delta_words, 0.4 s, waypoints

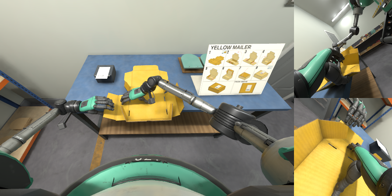R -68 568 353, -2 100 1, -100 -2 -2, 96, tips 15 -38 105, 21 130 107, 4 133 106, -12 131 105, -31 125 84. L -207 505 270, 77 64 6, -64 77 -5, 60, tips 14 -7 124, 21 -82 125, 4 -82 126, -12 -83 122, -28 -85 109. Base. Head -1 52. Camera 563, 0 82 58, 100 0 0

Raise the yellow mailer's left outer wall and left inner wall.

R right 2 down 12 near 2 tipnear 1t500504504i500500500m499493505r500500500l500501499 L right 47 up 22 away 3 tipright 8 close 18t501494500i500500500m500500500r500500500l500500500 B500500500
